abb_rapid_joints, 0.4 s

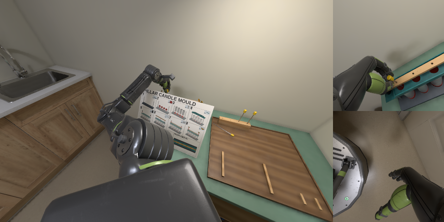R joints 19 27 -107 28 107 -22 20, 122 -332 438, -71 23 -67, 61 -28 -74, 96, tips 15 -12 123, 21 106 124, 4 106 125, -13 107 122, -28 104 102. L joints 134 128 -105 99 54 -70 21, 243 720 1016, 15 6 -99, -62 -78 -14, 2, tips 15 -37 124, 24 -59 126, 6 -50 125, -10 -43 56, -22 -41 51. Torso joints 452. Base. Head 73 42. Camera 44 82 1428, 22 71 -67, 96 -29 0
T_ROB_R: MoveAbsJ [19.0,26.8,-107.0,28.3,106.5,-22.4,19.9], vmax, fine, tool0;
T_ROB_R: g_MoveTo 96.0;
T_ROB_R: Set_thumb [15.0,-12.1,123.1];
T_ROB_R: Set_index [21.1,105.7,124.2];
T_ROB_R: Set_middle [4.0,106.4,125.3];
T_ROB_R: Set_ring [-12.5,106.7,121.6];
T_ROB_R: Set_little [-28.1,104.4,102.2];
T_ROB_L: MoveAbsJ [134.4,127.9,-104.9,98.8,54.1,-70.4,21.4], vmax, fine, tool0;
T_ROB_L: g_MoveTo 2.1;
T_ROB_L: Set_thumb [14.8,-37.4,124.1];
T_ROB_L: Set_index [23.7,-59.1,125.6];
T_ROB_L: Set_middle [6.0,-49.9,124.7];
T_ROB_L: Set_ring [-9.8,-42.9,55.9];
T_ROB_L: Set_little [-21.7,-41.4,50.7];
Set_torso [452.2];
Set_base [0.0,0.0,0.0];
Set_head [72.9,41.8];

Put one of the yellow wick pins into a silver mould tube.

T_ROB_R: MoveAbsJ [19.3,27.1,-107.6,29.0,106.1,-22.2,20.8], vmax, fine, tool0;
T_ROB_R: Set_thumb [14.9,-12.0,123.1];
T_ROB_R: Set_index [21.1,105.6,124.3];
T_ROB_R: Set_ring [-12.6,106.7,121.6];
T_ROB_L: MoveAbsJ [135.1,129.5,-108.4,98.1,52.9,-66.8,21.6], vmax, fine, tool0;
T_ROB_L: g_MoveTo 0.0;
T_ROB_L: Set_thumb [16.8,-48.5,120.1];
T_ROB_L: Set_index [21.3,-46.8,121.0];
T_ROB_L: Set_middle [6.2,-49.9,124.8];
T_ROB_L: Set_ring [-9.9,-42.3,56.2];
T_ROB_L: Set_little [-21.3,-41.5,50.7];
Set_base [0.0,-0.1,0.0];
